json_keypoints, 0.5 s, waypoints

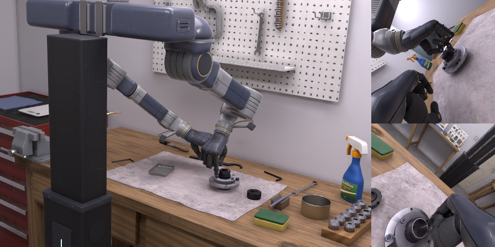R 457 -80 66, 0 0 -100, -100 -8 0, 0, tips 21 44 80, 18 48 125, 6 43 74, -10 40 66, -22 39 60. L 571 21 56, 30 -41 -86, 9 91 -41, 8, tips 17 -31 106, 18 -64 107, 7 -44 74, -10 -40 66, -21 -39 59. Base. Camera -932 -956 677, 78 57 -26, 60 -80 4
{"right": {"points": [457.5, -80.1, 185.7, 467.4, -79.5, 65.7, 447.5, -81.0, 65.7], "thumb": [21.2, 44.1, 80.2], "index": [17.7, 47.6, 124.5], "middle": [6.0, 43.4, 74.4], "ring": [-10.0, 39.7, 66.4], "little": [-22.0, 38.9, 60.0]}, "left": {"points": [535.0, 70.5, 159.2, 572.8, 33.6, 50.5, 570.2, 7.9, 62.0], "thumb": [17.1, -30.8, 106.0], "index": [17.8, -64.1, 107.3], "middle": [6.7, -43.9, 74.4], "ring": [-9.6, -39.9, 65.7], "little": [-21.0, -39.1, 59.4]}, "base": [0.0, 0.0, 0.000]}

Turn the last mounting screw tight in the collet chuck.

{"right": {"points": [455.3, -83.8, 174.4, 465.1, -85.7, 54.4, 445.2, -84.3, 54.4], "thumb": [21.2, 44.2, 80.1], "index": [17.3, 47.4, 124.2], "middle": [6.1, 43.2, 74.6], "ring": [-10.0, 39.7, 66.3], "little": [-21.9, 38.9, 59.9]}, "left": {"points": [534.7, 70.8, 159.5, 572.4, 34.0, 50.8, 569.9, 8.1, 62.3], "thumb": [17.2, -30.7, 106.0], "middle": [6.7, -44.0, 74.4], "ring": [-9.7, -39.8, 65.7], "little": [-20.8, -39.1, 59.5]}}
